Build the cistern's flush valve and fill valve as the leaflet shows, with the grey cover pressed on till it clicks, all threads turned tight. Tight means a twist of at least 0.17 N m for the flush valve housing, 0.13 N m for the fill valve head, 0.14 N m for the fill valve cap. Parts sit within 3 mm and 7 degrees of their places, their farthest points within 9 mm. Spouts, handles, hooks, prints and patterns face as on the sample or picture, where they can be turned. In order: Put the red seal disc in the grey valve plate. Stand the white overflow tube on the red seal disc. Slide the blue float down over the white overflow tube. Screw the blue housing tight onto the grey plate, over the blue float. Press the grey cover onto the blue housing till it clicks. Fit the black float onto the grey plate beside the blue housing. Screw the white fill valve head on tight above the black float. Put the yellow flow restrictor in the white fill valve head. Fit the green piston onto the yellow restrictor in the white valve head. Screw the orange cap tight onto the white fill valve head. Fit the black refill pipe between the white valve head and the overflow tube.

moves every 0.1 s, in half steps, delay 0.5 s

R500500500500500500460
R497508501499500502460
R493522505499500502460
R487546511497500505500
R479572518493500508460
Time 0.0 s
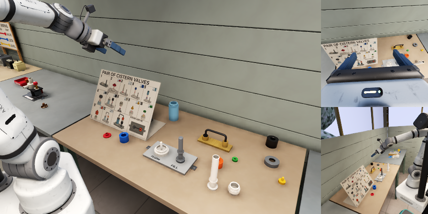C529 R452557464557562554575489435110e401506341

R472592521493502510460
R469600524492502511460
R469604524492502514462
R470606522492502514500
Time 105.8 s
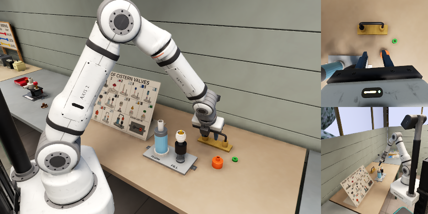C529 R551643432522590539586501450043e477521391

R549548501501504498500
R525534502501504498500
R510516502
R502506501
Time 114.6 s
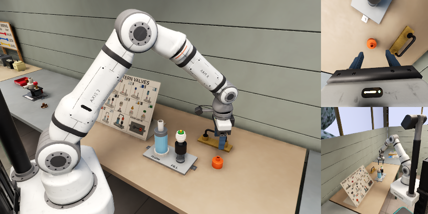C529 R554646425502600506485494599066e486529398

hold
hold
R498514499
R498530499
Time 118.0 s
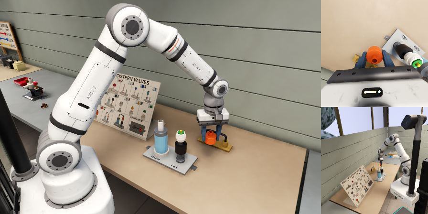C529 R543634426500600500403500475045e473520397

R423490513500400500500
R425514512500404500500
R437526510502414501500
R463530506501436503500
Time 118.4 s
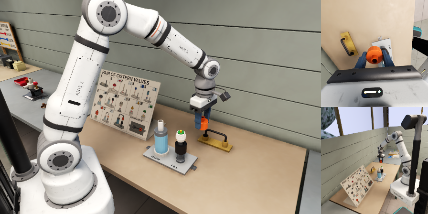C529 R533619427499600499444499417045e460512393

R484526502499458502500
R497516501500480500500
hold
hold
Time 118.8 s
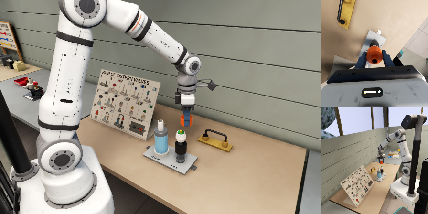C529 R517620430500600500509500400045e451508392

hold
R502508501
R501516498
R501520498
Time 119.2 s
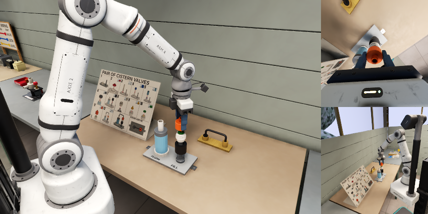C529 R515624430499600500529500404045e451509393

R500518500
R500518500
R500518500
R500518500
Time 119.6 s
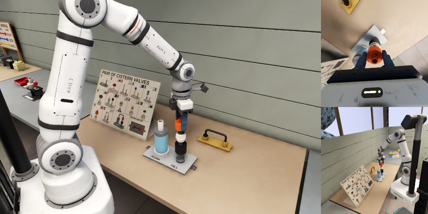C529 R516626430499600500528500404045e452509393

R500516500
R500510500
hold
hold
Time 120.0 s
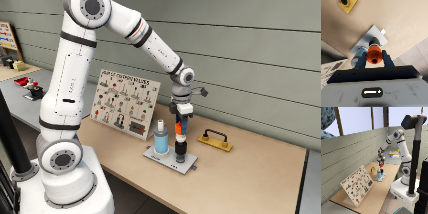C529 R516630430499600500528500404045e454510394

hold
R500500500500526500500
R500500500500558500500
R500500500500586500500
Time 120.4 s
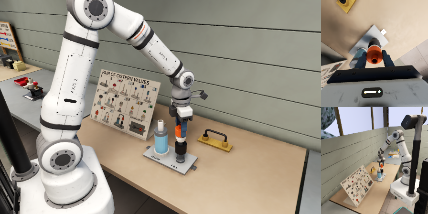C529 R516632430500600500528500404045e456511395

R500500500500602500500
R500500500500610500500
R500500500500612500500
R500500500500614500500
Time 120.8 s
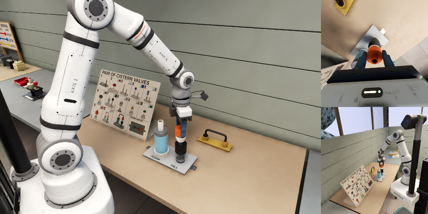C529 R515632430500600499509499400045e456511395

R500500500500614500500
R500500500500614500500
R500500500500612500500
R500500500500612500500
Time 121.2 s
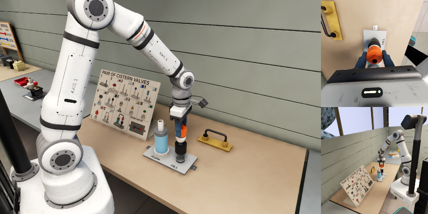C529 R515632430500600499437499422045e456511395

R500500500500614500500
R502500501500614500500
R502500501500614500500
R502500501500614500500
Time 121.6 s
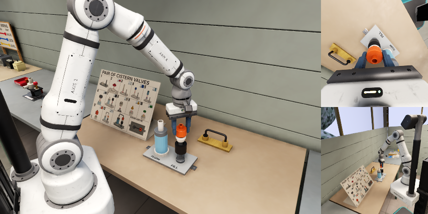C529 R515632430499600499400499493045e456511395

R502500501500614500500
R502500501500612500500
R502500501500612500500
R502500501500614500500
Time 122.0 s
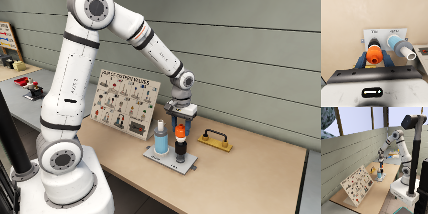C529 R515632430499600499427500569045e456511395

R502500501500614500500
R502500501500614500500
R502500501500614500500
R501500498500612500500
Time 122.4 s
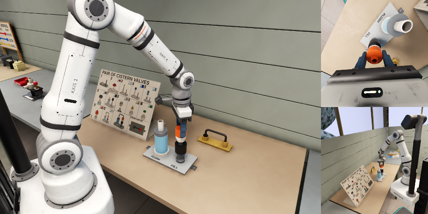C529 R515632430499600500500500600045e456511395

R501500498500612500500
R501498498500614500500
R501498498499614502500
R500498500499614502500
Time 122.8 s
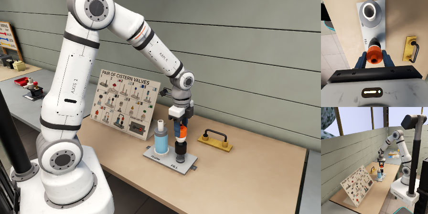C529 R515632430499600500574501567045e456511395

R500498500500610500500
R500498500500590500500
R500498500500566500513
R500498500500536500500
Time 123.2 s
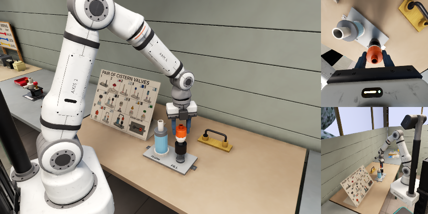C529 R515632430499600500600500492045e456511395

hold
R500500500500502500500
hold
hold
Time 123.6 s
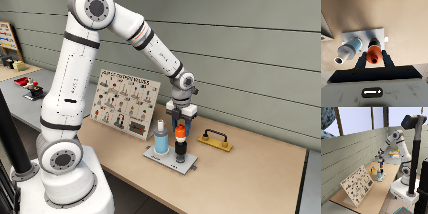C529 R515632430500600500574500433045e456511395

R500500500499474502500
R500500500499446502500
R500500500500420500500
R498500499500402500500
R498500499500394500500
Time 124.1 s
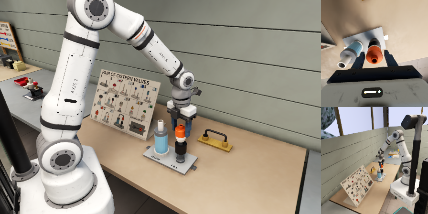C529 R516632430500600500570500428058e456511395

R500500500502394501500
R500500500502394501500
R501498498500394500500
R500498500500394500500
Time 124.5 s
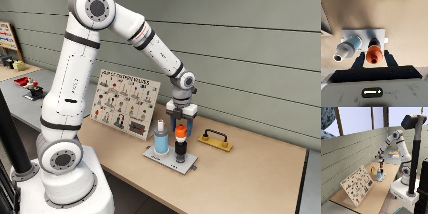C529 R516632430499600499593500464058e456511395

R500500500500394500500
R500500500500394500500
R500500500500392500500
R500500500500392500500
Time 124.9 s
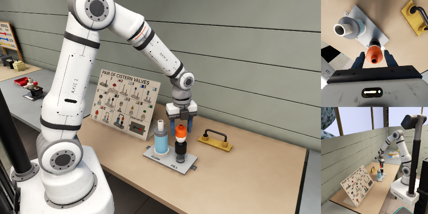C529 R515632430499600500592501540058e456511395

R500500500500394500500
R500500500500394500500
R500498500500394500500
R500498500500394500500
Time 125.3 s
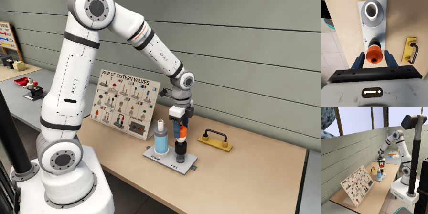C529 R516632430499600499538501592058e456511395

R500500500500394500500
R500500500500394500500
R500500500500392500500
R500500500500392500500
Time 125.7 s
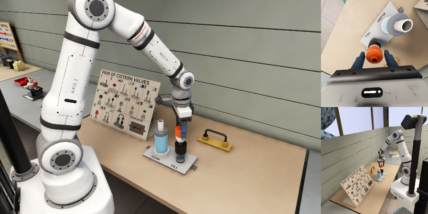C529 R516632430499600499462500593058e456511395

R500500500500398500500
R500500500500416500500
R500500500500438500482
R500500500500466500500
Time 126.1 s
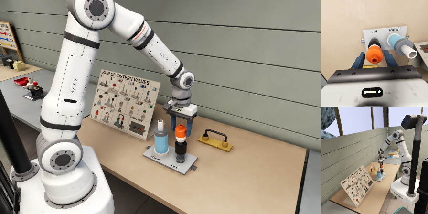C529 R516632430499600499408500540058e456511395

R500500500500488500500
hold
hold
hold
